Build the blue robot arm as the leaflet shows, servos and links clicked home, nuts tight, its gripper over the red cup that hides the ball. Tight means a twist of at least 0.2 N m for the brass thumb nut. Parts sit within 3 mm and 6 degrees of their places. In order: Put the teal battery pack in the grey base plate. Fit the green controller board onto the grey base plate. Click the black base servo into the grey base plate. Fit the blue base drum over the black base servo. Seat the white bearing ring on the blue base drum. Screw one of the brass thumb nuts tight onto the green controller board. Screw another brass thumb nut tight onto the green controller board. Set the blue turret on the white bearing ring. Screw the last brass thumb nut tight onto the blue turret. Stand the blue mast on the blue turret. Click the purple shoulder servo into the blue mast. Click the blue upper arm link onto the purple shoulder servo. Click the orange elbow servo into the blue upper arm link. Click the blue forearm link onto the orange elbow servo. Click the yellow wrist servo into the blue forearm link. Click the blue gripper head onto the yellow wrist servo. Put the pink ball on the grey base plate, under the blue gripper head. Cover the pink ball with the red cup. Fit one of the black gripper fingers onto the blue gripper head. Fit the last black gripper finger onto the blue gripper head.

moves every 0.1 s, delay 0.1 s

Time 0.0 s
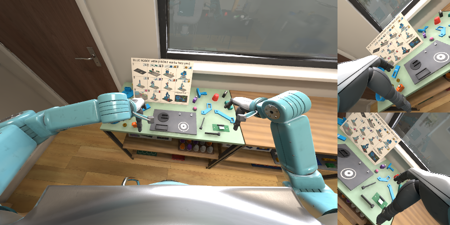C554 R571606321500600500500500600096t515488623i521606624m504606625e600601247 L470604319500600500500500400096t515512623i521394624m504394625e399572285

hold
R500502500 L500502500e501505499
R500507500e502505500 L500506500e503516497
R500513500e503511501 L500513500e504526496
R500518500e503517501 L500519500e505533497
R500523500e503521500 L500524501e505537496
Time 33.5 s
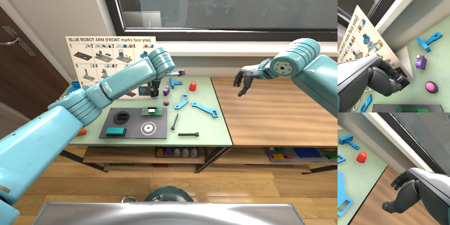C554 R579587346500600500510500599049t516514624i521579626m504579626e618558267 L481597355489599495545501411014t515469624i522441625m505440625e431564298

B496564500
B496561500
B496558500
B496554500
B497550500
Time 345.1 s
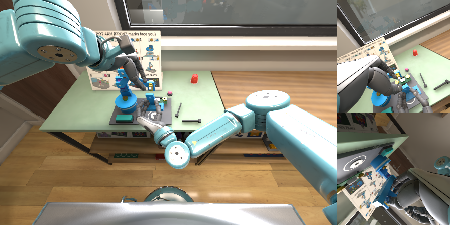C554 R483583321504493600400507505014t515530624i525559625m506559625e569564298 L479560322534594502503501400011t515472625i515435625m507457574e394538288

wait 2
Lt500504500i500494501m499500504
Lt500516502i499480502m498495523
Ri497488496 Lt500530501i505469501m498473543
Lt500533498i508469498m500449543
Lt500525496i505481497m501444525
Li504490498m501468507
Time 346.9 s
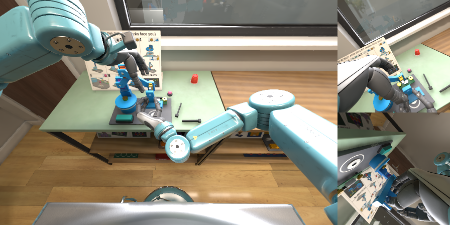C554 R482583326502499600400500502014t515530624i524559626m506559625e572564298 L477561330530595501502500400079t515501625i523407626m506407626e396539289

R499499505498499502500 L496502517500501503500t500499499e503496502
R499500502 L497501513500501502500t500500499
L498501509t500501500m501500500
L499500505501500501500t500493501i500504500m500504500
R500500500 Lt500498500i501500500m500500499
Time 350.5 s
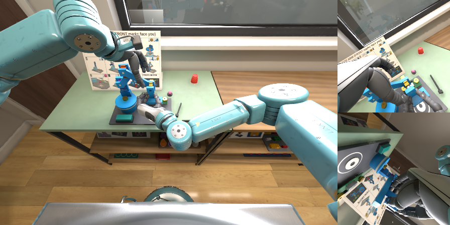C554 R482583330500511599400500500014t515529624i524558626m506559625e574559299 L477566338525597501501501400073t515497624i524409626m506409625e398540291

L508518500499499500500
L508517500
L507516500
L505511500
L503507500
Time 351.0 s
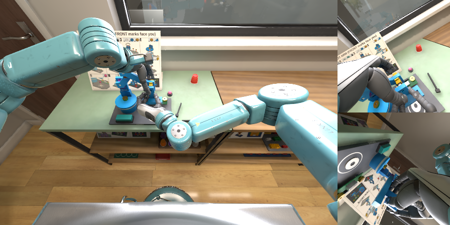C554 R482583330500511599400500500014t515529624i524558626m506559625e574559299 L481574337525597501502500400073t515497624i524409626m506409625e400544292

L502504500
hold
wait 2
Lt500494500i500504500m500505500
hold
Lt500494500i500504500m500505500
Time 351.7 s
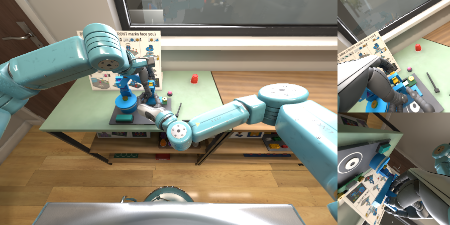C554 R482583330500511599400500500014t515529624i524558626m506559625e574559299 L482575337525597501502500400068t515495624i524411626m506412625e401545292

Lt500495500i500504500m500505500
Lt500495500i500504500m500505500
Lt500495500i500504500m500505500
Rt502523492m500492497 Lt500496500i500505500m500505500
Lt500501500i500505500m500499500
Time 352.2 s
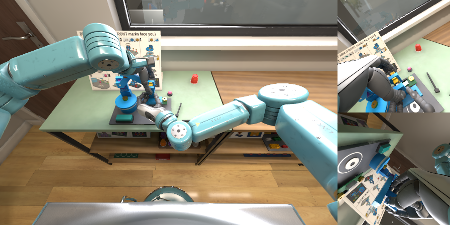C554 R482583330500511599400500500014t515529624i524558626m506559625e574559299 L482575337525597501502500400055t515488624i524417626m506418625e401545292

Li500505500m500499500
Lt500497500i500501500m500502500
Lt500492500i500502500m500505500
Lt500488499i499504499m500506499
Lt500488499i499506499m500506498
Lt501488498i499507499m500508498
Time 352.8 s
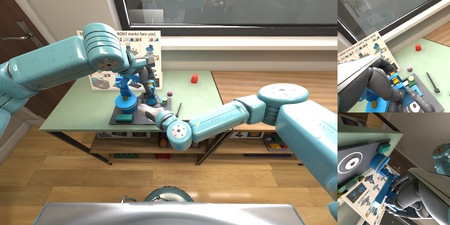C554 R482583331500511599400500500014t515529624i524558626m506559625e574559299 L482575337525597501502500400051t515486624i524420625m506419625e401545292

Lt501488499
Lm500507499
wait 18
Rt503523492i497487494m500493497
hold
hold
hold
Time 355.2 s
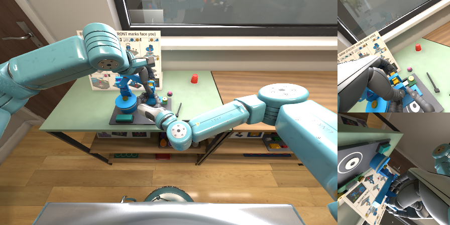C554 R482583331500511599400500500014t515529624i523558625m507559625e574559299 L482575337525597501502500400050t515486624i524421625m506420625e401544292

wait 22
Lt500488499
hold
Lt500488498
hold
hold
hold
hold
hold
Lt501479497i499510499m500511498
Lt502467492i499516498m500517496
Lt503464490i499518497m500518495
Lt503463489i498518497m500519495
Lt503463489m500519495
L500500501t503465489i497518496m500519494
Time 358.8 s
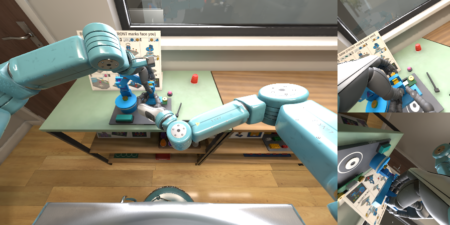C554 R482583331500511599400500500014t515529624i523558625m507559625e575559299 L482575337525597500502500400041t515481624i525425625m506423625e401544292

hold
hold
Ri498488495m499492497 Lt503464488i498517496
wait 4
R499499500499500502500 Lt501481496i498509498m500510498
R499499501499500503500 Lt500501500i500501500m500501500
R499500501500500503500 Li500499500m500499500
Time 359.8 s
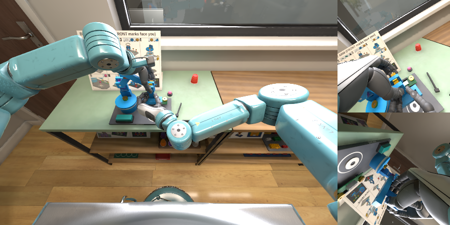C554 R482583331499512599400498500014t515530624i523559625m507559625e575560299 L482575337525597500502500400042t515482624i525425625m506423625e401544292

Lt500501500i500498500m500499500
R500500500 Lt500501500i500498500m500498500
Lt500502500i500498500m500498500
Lt500508500i500492500m500491500
Lt500512500i499488500m500486500
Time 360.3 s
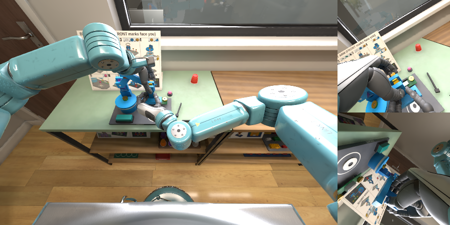C554 R481583331499511599400496500014t515530624i523559625m507559625e575560299 L482575337525597501502500400049t515485624i525422626m506420626e401545292

L499497500t500512500i499488500
L498494500t500507500m500496500
R500500499 L497490500
R500500498 L497488500
R500500498 L497489500
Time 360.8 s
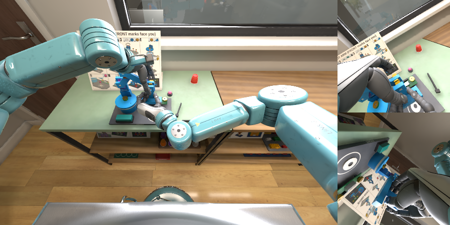C554 R482583331499511599400496500014t515530624i523559625m507559625e575560299 L481572337525597501502500400075t515498624i524408626m506408626e400543292

L498491500
hold
hold
L500500500
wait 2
R500501501502500499500
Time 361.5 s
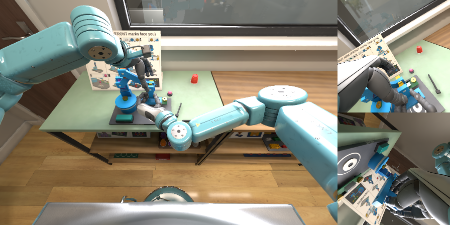C554 R481583330499511599400496500014t515530624i523559625m507560625e575560299 L480569337525597501502500400075t515498624i524408626m506409626e400542292

R500501501504500499500
R501501501
hold
hold
hold
R500500501502500500500
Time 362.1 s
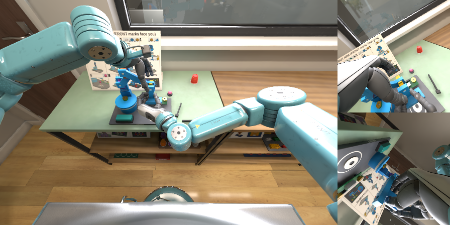C554 R482583331499508600400497499014t515530624i523559625m507560625e575561298 L480569337525597501502500400075t515498624i524408626m506409626e400542292

R500500502503500499500
hold
R500500501501500500500
hold
hold
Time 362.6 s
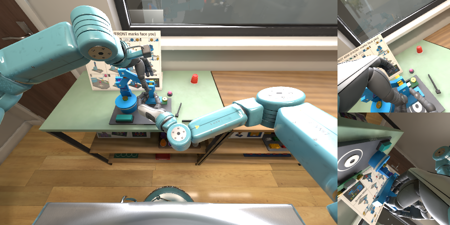C554 R482583331499504600400498499014t515530624i523559625m507560625e574561298 L480569337525597501502500400075t515498624i524408626m506409626e400542292

Rt502517495i499491497m499493497 L498495500
Rt500506499i500497499m500498499 L497489500e498491499
Rt500499500i500501500m500501500 L495483500
R500501499t500499500m500501500 L495479500
R500500496t500499500i499502500m500502500e498498502 L496481500
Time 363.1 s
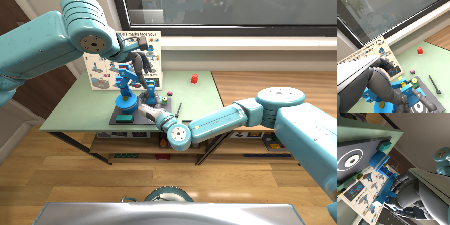C554 R482583331499504600400498499018t515528624i524560625m506561625e575562298 L478563337525597501502500400075t515498624i524408626m506409626e399538291

R500499491t500498500i500502500m500502500 L497485500
R500497481t500495500i500507500m500507500 L498490500
R502493473500501500500t500494500i500509500m500509500 L499491500
R512487475498503499500t500497500i500507500m500507500 L500493500
R520484482496504498500m500503500e508492501 L501494500
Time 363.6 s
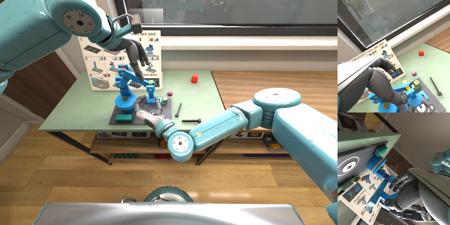C554 R484580321501506600400498501032t515522624i523570625m506570625e574562298 L477556337525597501502500400075t515498624i524408626m506409626e399535291

R516489491e508491501
hold
R501500500
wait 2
Rt500497501i499505501m500496498
Rt500486502i497517502m499483486
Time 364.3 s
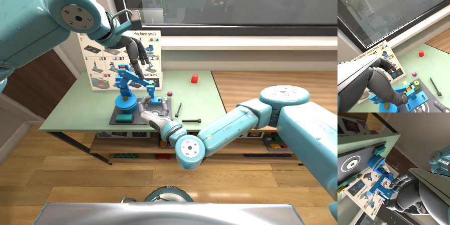C554 R488577319503508600400500503033t515522624i524571625m506571625e576560298 L478556337525597501502500400075t515498624i524408626m506409626e400534292

Rt500475501i495526501m499474467
Rt501473499i494524498m500481462
Rt501479497i495517496m501492471
Rm501498482
hold
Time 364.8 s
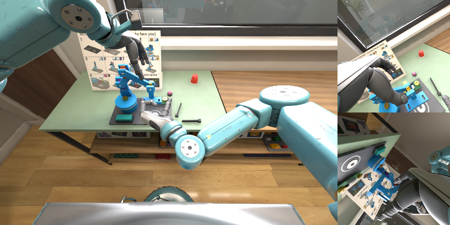C554 R488577319503508600400500503066t515491624i516601625m506544582e576560298 L478556337525597501502500400075t515498624i524408626m506409626e400534292

Rm500500495
R502500501499501500500t500502501i499497501m500500498
R514500507497503500500t499507501i499491500 L500499500
R527501513495506499500t500511501i500488500 L500498500
R534502517493507499500t500513501i500490500e529490494 L500497500
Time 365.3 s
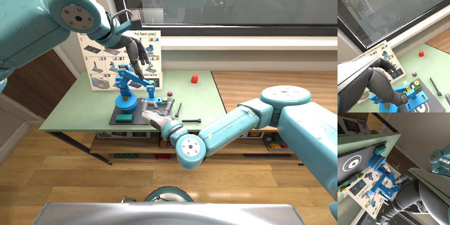C554 R492578321506511599400500506062t515492624i515595626m506544574e581559297 L478555337525597501502500400075t515498624i524408626m506409626e400534292

R535504520492508500500i500490500e530488493 L500496500
R535508530491510502500i500495500e530491490 L500496500
R533512541489512505500t500503498i500496500e526493490 L500496500
R522513552486512508500t500507499i500496500e514493496 L500496500
R507511559484511509500t500501500e498492504 L500495500
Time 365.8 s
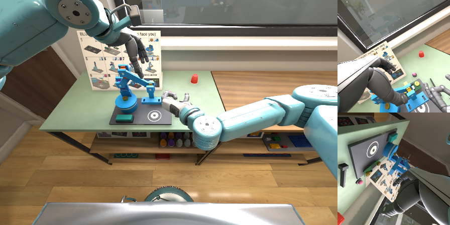C554 R510583337523529593403499524043t515505625i515584626m506543574e594555294 L478554337525597501502500400075t515498624i524408626m506409626e400533292

R490512559480509509500t500513500i501484498m500500498e481491511 L500495500
R479516554477507508500t500504500i500499500m500501500e468491515 L500495500
R474526546477505506500i500504500m500500501e461496515 L499495500
R475535537479503505500m500500501e459503512 L499495500
R482538523486502503500e470510505 L500495500
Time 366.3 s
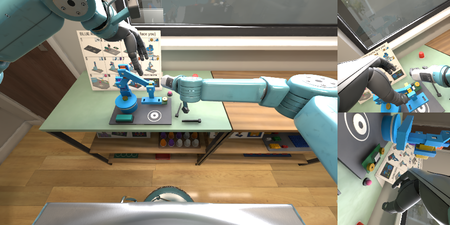C554 R504594364529563572408498539034t515513625i515580625m506544574e578552300 L478551337525597501502500400075t515498624i524408626m506409626e400532292

R490536510493500502500e482515500 L501496500
R496527502e492514498 L501497500
R499517500e497509499
hold
R499503499
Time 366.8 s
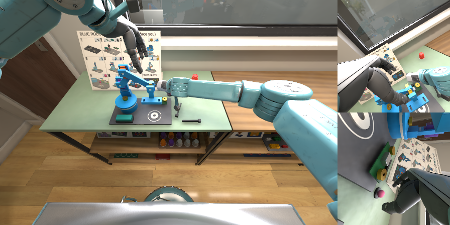C554 R500608368528571565408500540035t515512624i515581625m506544574e573557300 L478549337525597501502500400075t515498624i524408626m506409626e401531292

hold
hold
R502504500t500504500i500497500 L500500500
R504509500t500506500i500495500
R504512501i500495500
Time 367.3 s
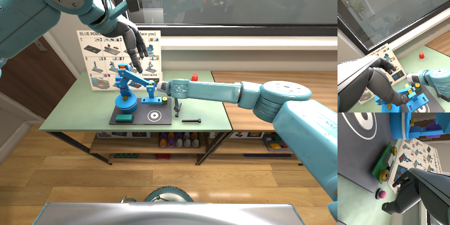C554 R500610368528571565408500540032t515514625i515580625m506544574e574558299 L478549337525597501502500400075t515498624i524408626m506409626e401531292

R501512501t500504500i500495500
R500510500t500504500i500495500
R500507499t500504500i500496500
R500503500t500504500i500496500
Rt500504500i500496500
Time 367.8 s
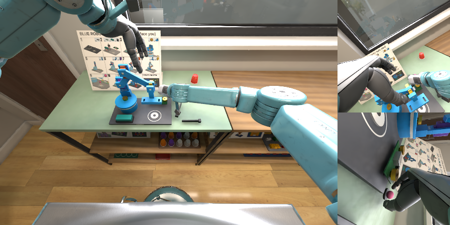C554 R501614368528571565408500540022t516521625i516572625m506544574e573561299 L478549337525597501502500400075t515498624i524408626m506409626e401531292

Rt499504500i499496500
Rt499505500i499496500
Rt500505500i500495500
Rt500505500i500495500
Rt500505500i500495500
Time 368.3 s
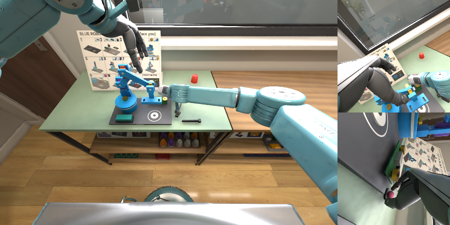C554 R501615368528571565408500540012t515527625i515566625m506544574e573561299 L478549337525597501502500400075t515498624i524408626m506409626e401531292

Rt500505500i500495500
Rt500501499i500498499
Rt500504498i501495498m500500499
R500499500t500506498i501493498m500500497
R500495500i501494499
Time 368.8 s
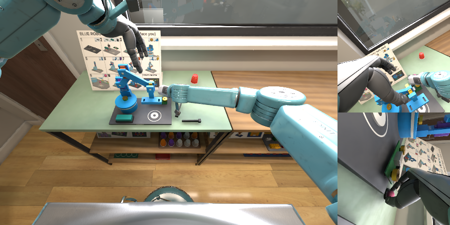C554 R501615368528571565408500540008t515530624i515563625m506544574e573561299 L478549337525597501502500400075t515498624i524408626m506409626e401531292

R500488500m500500497
R501475500m500500497
R501463498m500500497
R503451491500500501500e513471504
R505445481500499502500t501506498m500500497
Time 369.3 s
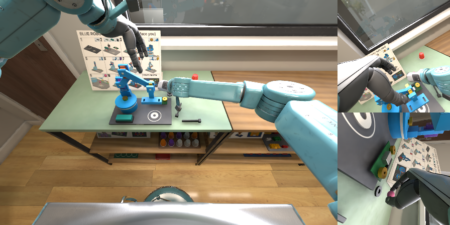C554 R501602367528571565408500540008t515530624i516562625m506544569e577552300 L478549337525597501502500400075t515498624i524408626m506409626e401531292

R509450468500497504500
R511461455500495505500t501506499m500500497
R509476446500493505500 L500500500
R503488441500490504500e528497488
R492493440500486501500e516496493
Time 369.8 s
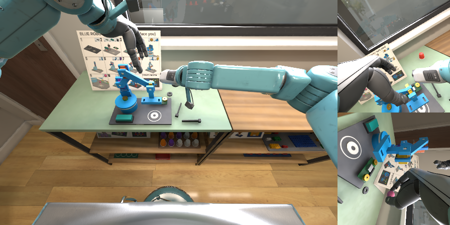C554 R505582346516572568405492531008t515530624i516562625m507544565e593546296 L478549337525597501502500400075t515498624i524408626m506409626e401531292

R481494442500483499500e501494500
R468500448500484496500
R460510455500486495500
R461528469500490495500
R469545484500494496500
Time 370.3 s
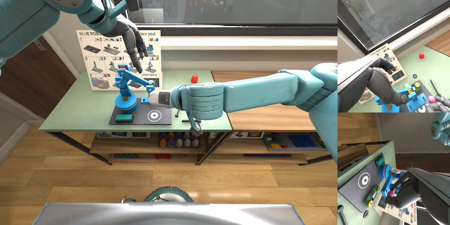C554 R490582319501571570400496505008t515530624i516562625m507544565e583547299 L478549337525597501502500400075t515498624i524408626m506409626e401531292

R479555500500496497500e479532499
R488555512e490529495
R495541520
R499524523
R501511520
